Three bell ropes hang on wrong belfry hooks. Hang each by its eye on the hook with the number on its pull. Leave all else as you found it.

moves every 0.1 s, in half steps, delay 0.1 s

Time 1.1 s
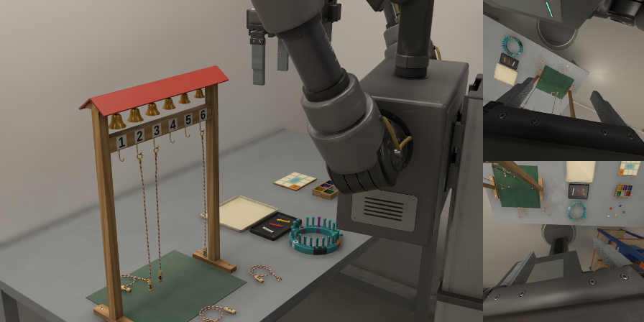C522 R545576606500600500541500591110e584513659 L516570540500600500459500409110e510510475

hold
B496500500
B485500500
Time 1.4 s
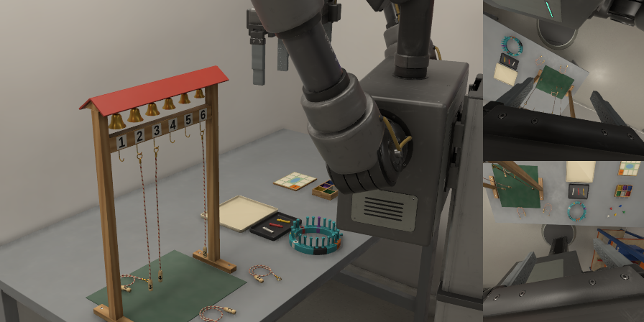C522 R545576606500600500541500591110e584513659 L516570540500600500459500409110e510510475

B471500500
B457500500
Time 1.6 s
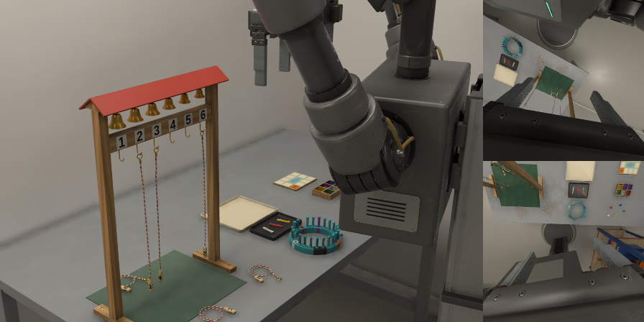C522 R547576606501600500541500591110e586513658 L518570539501600500459500409110e513510474

B446500499
B439500499
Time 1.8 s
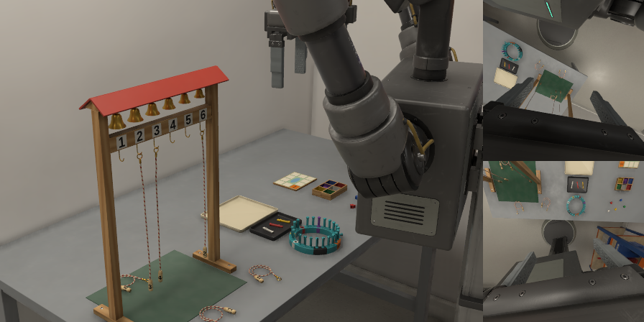C522 R557576601501600500541500591110e594513655 L528570535501600500459500409110e520510470

B437500499
B439500500
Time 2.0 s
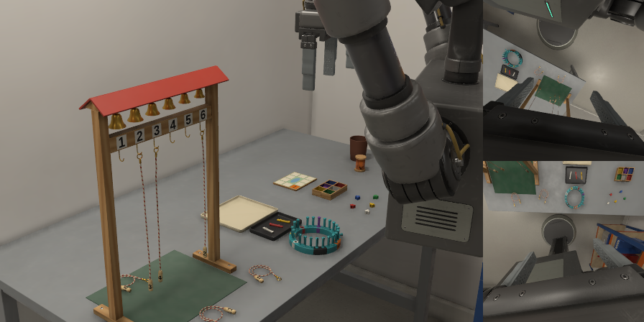C522 R570575596500600500541500591110e605513649 L541570529500600500459500409110e531510465

B445500500
B455500500
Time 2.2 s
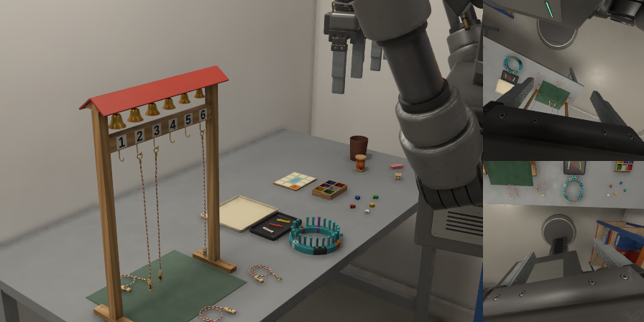C522 R582575590500600500541500591110e617513644 L552570524500600500459500409110e543510460

B468500499
B483500499
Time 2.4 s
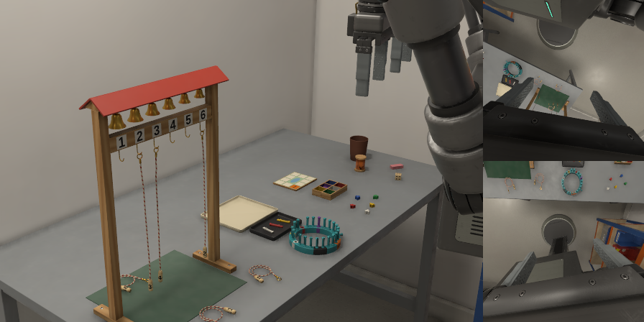C522 R590575587500600500541500591110e626513640 L561569520500600500459500409110e552510456

hold
hold
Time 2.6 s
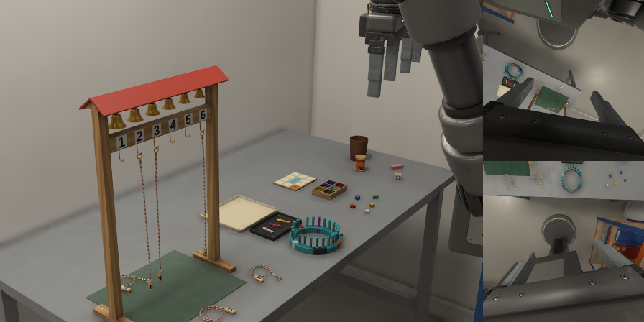C522 R593575585500600500541500591110e631513638 L564569519500600500459500409110e556510454

hold
hold
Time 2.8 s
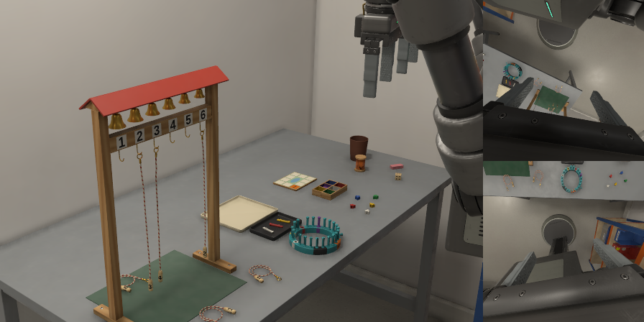C522 R591576586500600500541500591110e631513638 L562570520500600500459500409110e556510454

hold
hold
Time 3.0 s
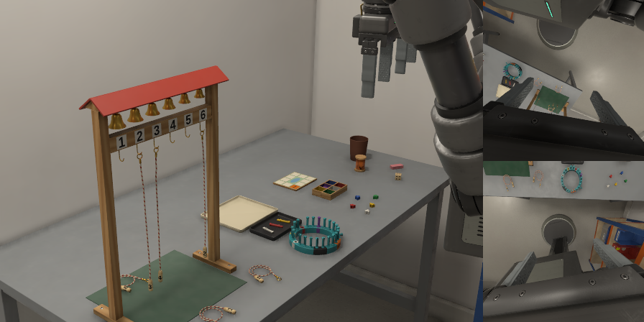C522 R591576586500600500541500591110e631513638 L562570520500600500459500409110e556510454

hold
hold
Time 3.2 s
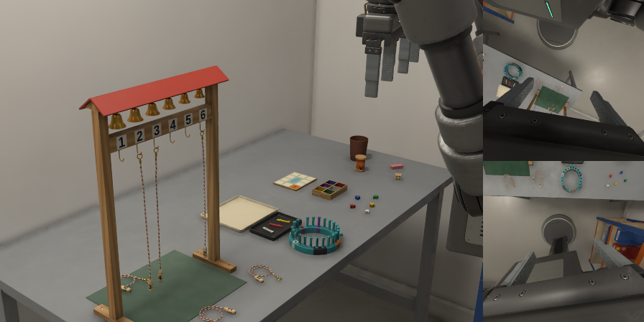C522 R592575586500600500541500591110e631513638 L563570519500600500459500409110e556510454

L486506507504492498491e497504490
L479510511510484497483e491508482
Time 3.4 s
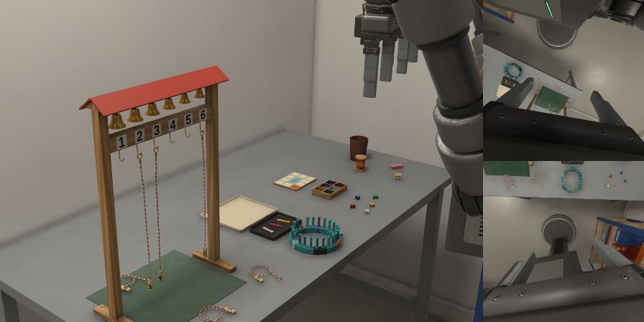C522 R591576586500600500541500591110e631513638 L562570520500600500459500409110e556510454

L469514514513478495500e474520480
L462518518516474492491e458528481
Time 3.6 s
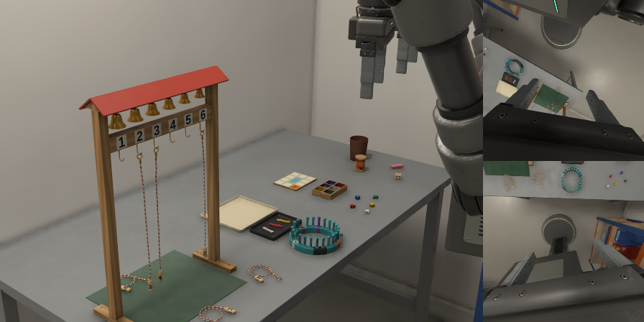C522 R592576586500600500541500591110e630513638 L559571521501600504466504406093e555510453

L453522522518468491500
L450524526519466490492
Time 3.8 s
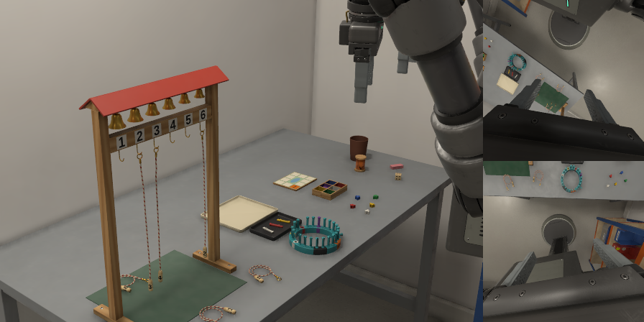C522 R592575586500600500541500591110e631513638 L555573523504599510475511404084e551513451

L453526527519466490500
L454526524519466490491
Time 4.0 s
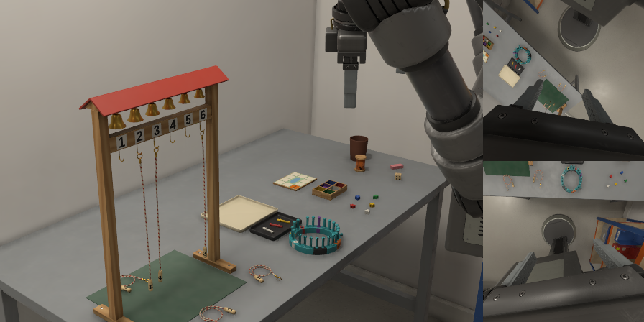C522 R591576586500600500541500591110e630513638 L550576526506598517488518402076e546517449

L456526523519466490500
L454526524519464490492
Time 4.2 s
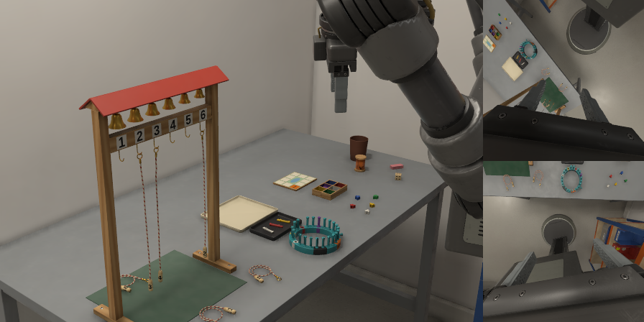C522 R591576586500600500541500591110e630513638 L545578528507597524501524403067e541521447

L454526524519464488500
L454528524519466488491
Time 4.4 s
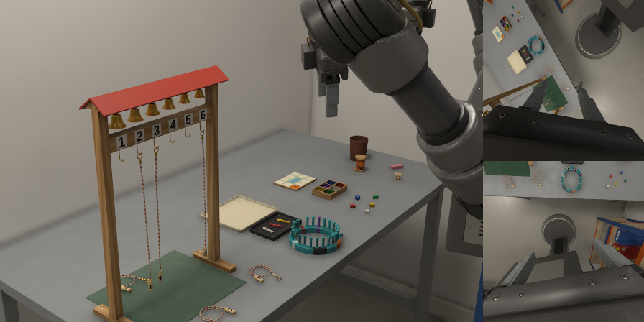C522 R592575586500600500541500591110e630513638 L541581531507595532514530406059e536526445

L454528524521466489500
L454528524519464490491
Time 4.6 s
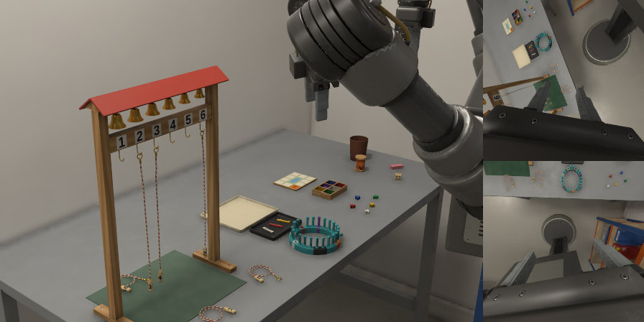C522 R591576586500600500541500591110e630513638 L536584534507592539527535410050e533531443

L454528524519464490500
L454528524519466490492e479540482
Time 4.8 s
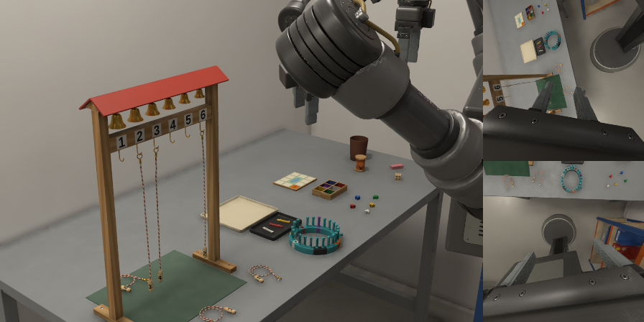C522 R591576586500600500541500591110e630513638 L531587536505589546539540417041e529536441

L454528524519466490500e481538481
L454528524521466489491e480540483
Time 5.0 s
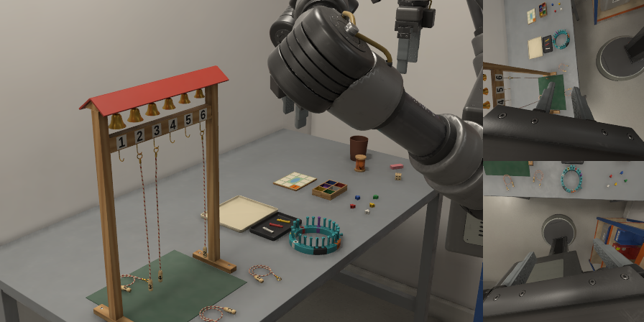C522 R591576586500600500541500591110e631513638 L526590539503585552550544426033e527540440

L456526523521466489500
L453528522519466490496
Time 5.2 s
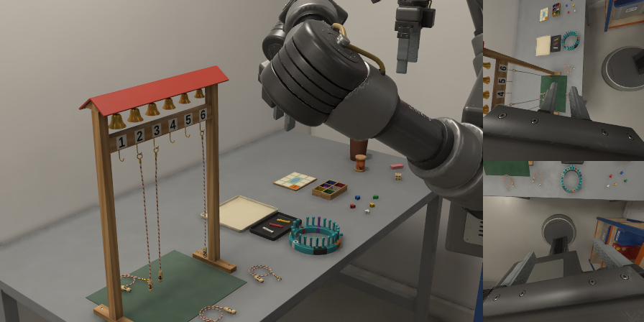C522 R591576586500600500541500591110e631513638 L522593541500581558561546436024e525544438

L452526521519464490500
L450526522519464490500
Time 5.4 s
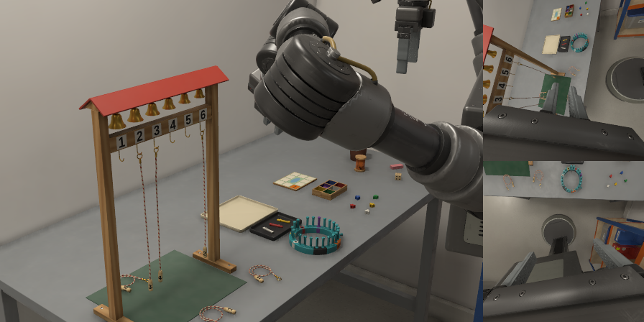C522 R591576586500600500541500591110e630513638 L517596543495577563570548447020e523548437

L452524521519466490500
L452522521519466490500
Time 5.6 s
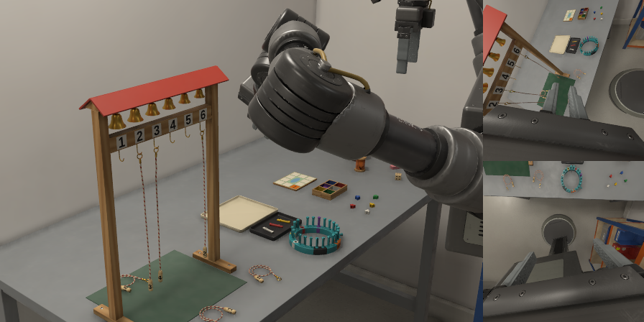C522 R591576586500600500541500591110e630513638 L512598546490573567578548459020e521552437

L451522519519464490500
L451522519519464490500
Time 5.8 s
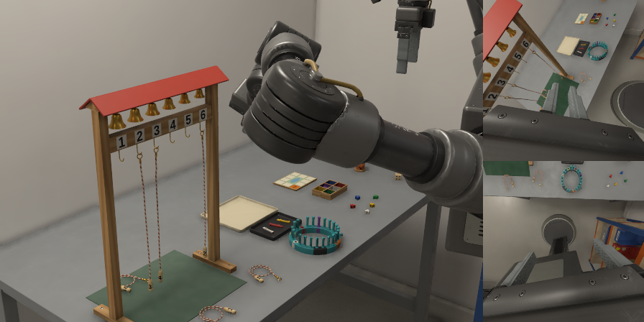C522 R591576586500600500541500591110e630513638 L507601548484569571584547473020e519555437

L451522519519466490500e487526505
L449522520519466490500e488522507
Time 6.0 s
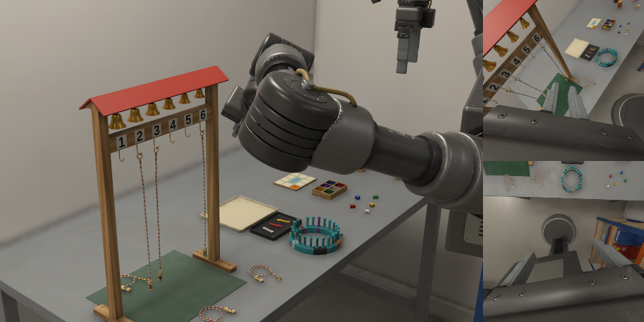C522 R591576586500600500541500591110e630513638 L502603550478565573588545487020e517558437

L448522518519466490500
L449524515519464490500
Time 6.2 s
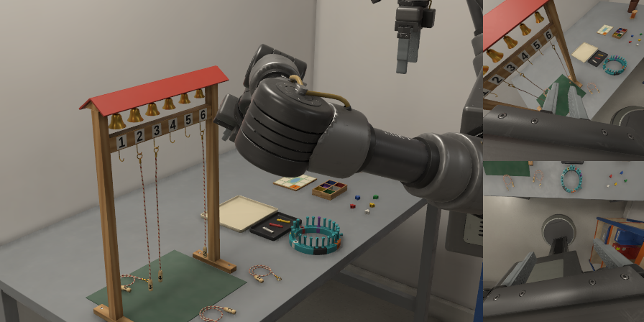C522 R591576586500600500541500591110e630513638 L496605552472561574591542500020e516561438

L449524515519464490500
L449524515519466490500
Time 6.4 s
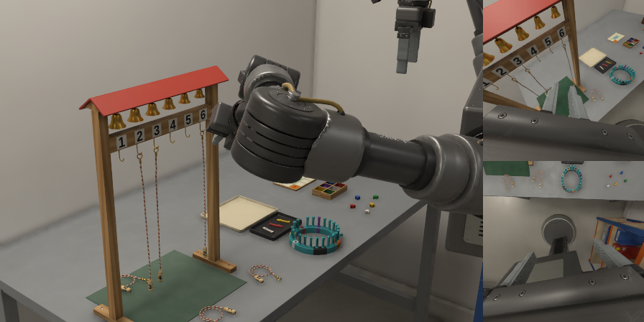C522 R591576586500600500541500591110e631513638 L491608553464557574591538515020e514563439

L449524515519466490500
L449524515519466490500
